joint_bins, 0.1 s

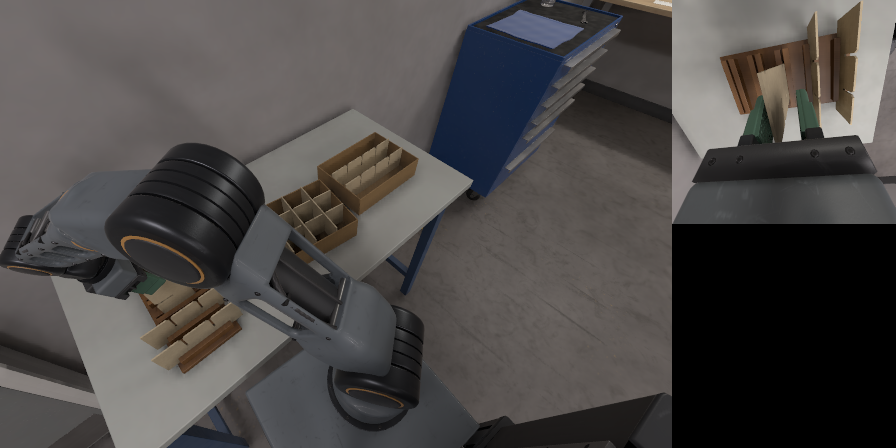R joints -40 31 93 -18 70 131, 443 247 161, 2 -36 -93, -99 -11 2, 30. Torso joints 527. Base. Camera 0 122 698, 49 -36 -79, -59 -81 0

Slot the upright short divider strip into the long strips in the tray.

136 121 137 144 114 112 82 128 128 128 128
